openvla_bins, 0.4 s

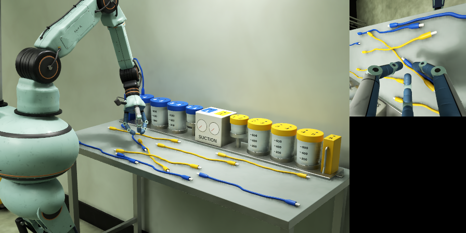R -152 59 2015, 16 94 -29, -27 32 91, 24, tips 0 -21 146, 17 10 146, -17 10 146. Base. Camera 676, 0 -96 -27

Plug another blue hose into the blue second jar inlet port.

119 130 122 88 130 114 50 128 128 128 128 128 128 128 128 128 128 128 128
